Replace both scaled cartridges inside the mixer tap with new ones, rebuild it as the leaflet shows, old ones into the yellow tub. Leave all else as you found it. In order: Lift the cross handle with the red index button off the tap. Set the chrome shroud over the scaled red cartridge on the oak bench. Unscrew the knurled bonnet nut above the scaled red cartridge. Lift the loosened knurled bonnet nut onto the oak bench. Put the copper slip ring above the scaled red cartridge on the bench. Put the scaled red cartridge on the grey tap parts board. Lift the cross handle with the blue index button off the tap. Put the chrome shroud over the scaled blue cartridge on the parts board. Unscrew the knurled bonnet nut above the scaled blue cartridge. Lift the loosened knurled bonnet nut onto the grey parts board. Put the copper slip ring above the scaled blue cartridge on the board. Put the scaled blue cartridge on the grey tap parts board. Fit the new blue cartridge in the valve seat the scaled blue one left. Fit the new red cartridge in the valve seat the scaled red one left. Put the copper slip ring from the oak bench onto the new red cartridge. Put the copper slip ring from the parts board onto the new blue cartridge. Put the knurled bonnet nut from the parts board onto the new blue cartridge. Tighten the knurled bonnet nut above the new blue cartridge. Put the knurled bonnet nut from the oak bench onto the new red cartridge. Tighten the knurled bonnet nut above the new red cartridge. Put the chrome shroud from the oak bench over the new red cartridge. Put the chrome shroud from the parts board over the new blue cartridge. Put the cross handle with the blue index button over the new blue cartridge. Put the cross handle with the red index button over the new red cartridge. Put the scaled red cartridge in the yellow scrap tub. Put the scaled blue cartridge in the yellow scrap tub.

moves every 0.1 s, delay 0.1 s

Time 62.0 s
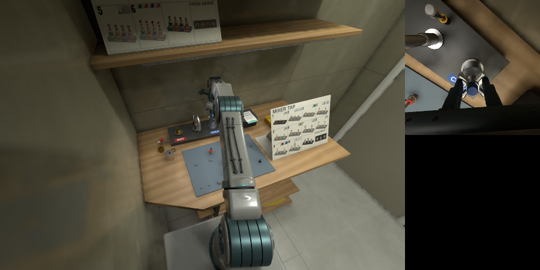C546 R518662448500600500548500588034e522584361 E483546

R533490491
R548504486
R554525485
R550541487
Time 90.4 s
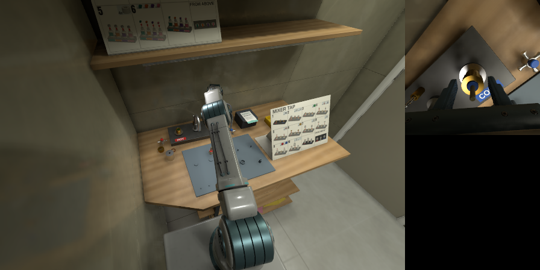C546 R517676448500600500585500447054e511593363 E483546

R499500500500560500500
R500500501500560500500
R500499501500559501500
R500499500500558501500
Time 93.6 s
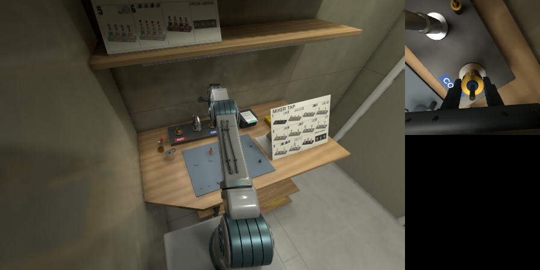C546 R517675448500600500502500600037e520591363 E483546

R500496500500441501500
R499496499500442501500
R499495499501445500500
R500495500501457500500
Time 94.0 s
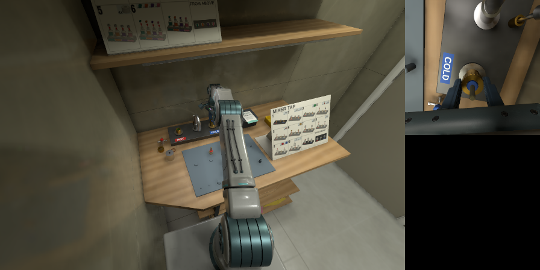C546 R517675448500600500429500571037e523591363 E483546

R500495500500470500500
R500498499500484501500
hold
hold
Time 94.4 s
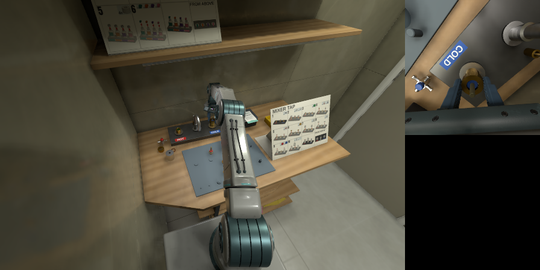C546 R517674448500600500408500540037e525591363 E483546

hold
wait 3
R501500500
hold
hold
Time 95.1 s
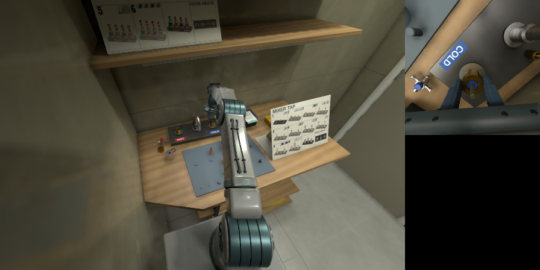C546 R517674448499600500409499540037e525591364 E483546

hold
R500488500
R500476500
R500466500
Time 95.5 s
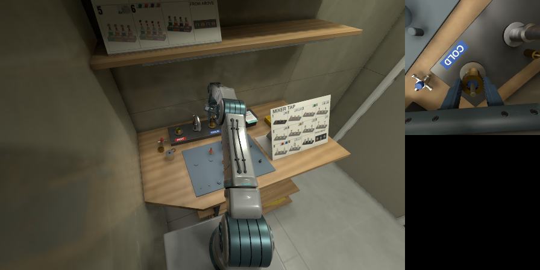C546 R517670448499600500409499540037e525589363 E483546

R501467498500503500500
R509473493499515500500e500478492
R519480486499529500500
R528492479500544499500
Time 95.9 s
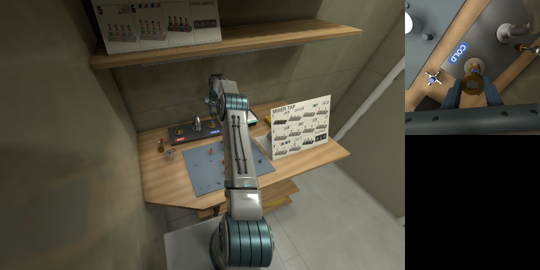C546 R521659445499600500418500557037e526580360 E483546

R533502474500554499500
R532511473499559500500
R529514474499561500500
R526518476499561500500
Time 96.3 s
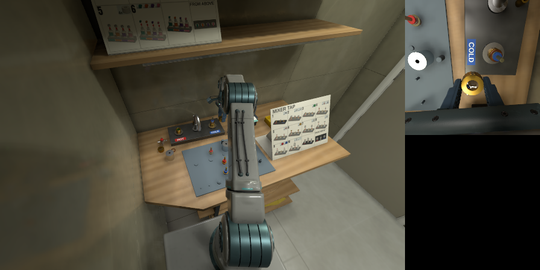C546 R534663434500600500493500600037e528569354 E483546

R525519477500561500500
R525521477500561500500e492495497
R526522476499561500500
R525526476499558500500
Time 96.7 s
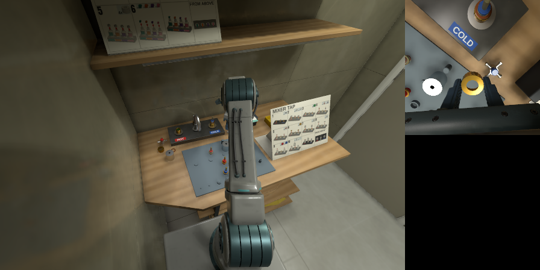C546 R543670426499600500562500578037e525566353 E483546

R525527477499553500500
R519528482500540500500
R512527489500525499500
R505526495500512499500
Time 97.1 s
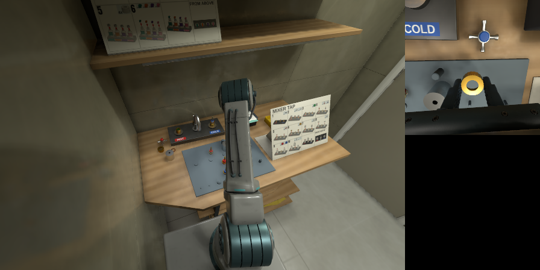C546 R551681419500600500595500532037e525568354 E483546

R501524498
R500519500
R500513500
R500507500
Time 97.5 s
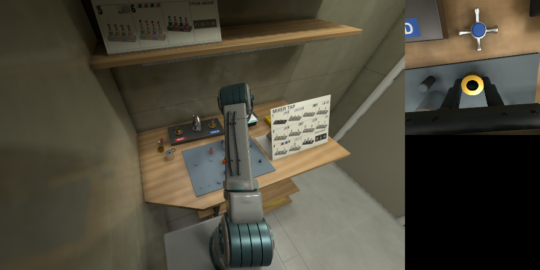C546 R551689418500600500596500528037e526573357 E483546

hold
hold
R500503500500500500517
hold
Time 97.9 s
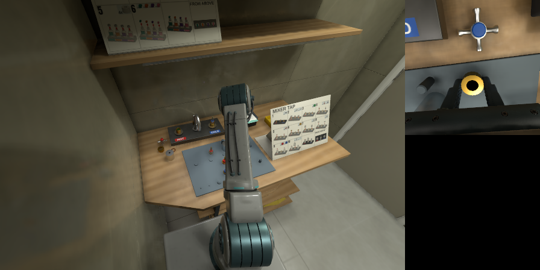C546 R551690418500600500596500528039e526573357 E483546

hold
hold
R500493499
R500483500
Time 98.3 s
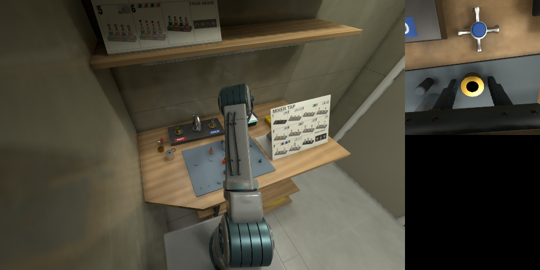C546 R551690418500600500596500528054e526573357 E483546

R499475501
R497475502
R491476507
R481473514
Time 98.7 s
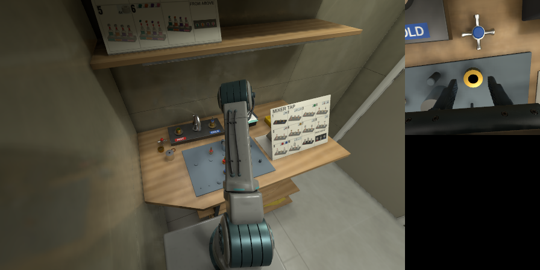C546 R549679420500600500596500528054e524568354 E483546

R471469522500500500486
R463465528e479501500
R460465532e479507503
R458467535e482513506
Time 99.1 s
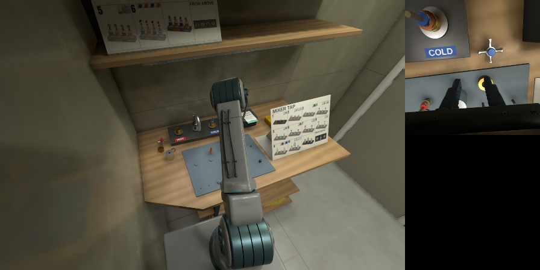C546 R537667430500600500596500528040e517568354 E483546

R458475537e486524512
R458486539
R465500534
R476511524
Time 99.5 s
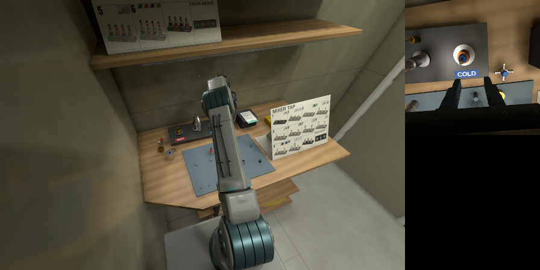C546 R520660444500600500596500528040e512580359 E483546

R488521513500500501500
R496530505
R499531502
R500525500
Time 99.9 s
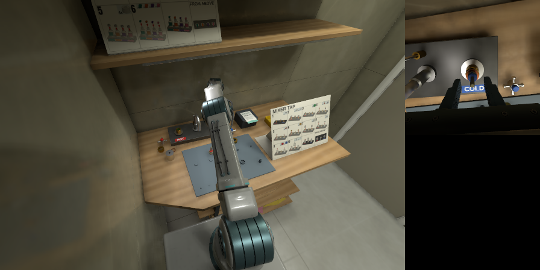C546 R517671448500600500596500528040e513590362 E483546

R500514500
hold
hold
hold
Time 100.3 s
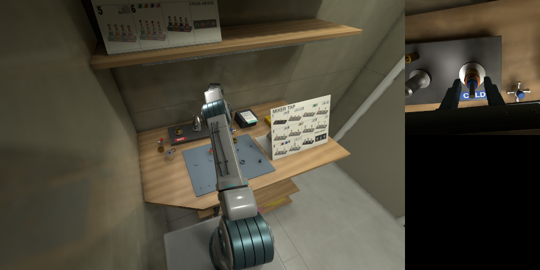C546 R517674448500600500596500528040e513592363 E483546

hold
hold
R500501500
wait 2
R500500500500500500497
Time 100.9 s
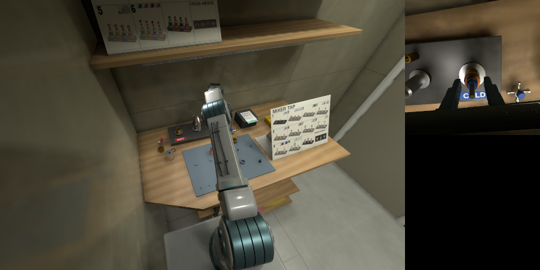C546 R517674448500600500596500528040e513592363 E483546

hold
hold
R500500500500500500497
hold
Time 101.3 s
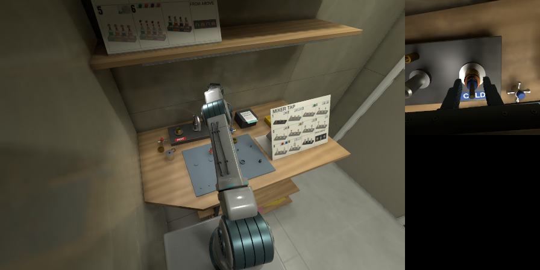C546 R517674448500600500596500528034e513592363 E483546

R500500500500500500497
hold
R500500500500500500497
hold
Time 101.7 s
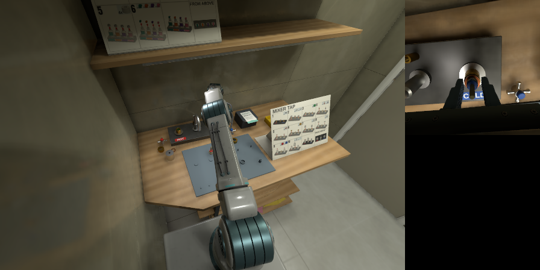C546 R517675448500600500596500528028e513592363 E483546

R500500500500500500497
hold
R500500500500500500497
R500499500
R500495500
R500490500
R500491500
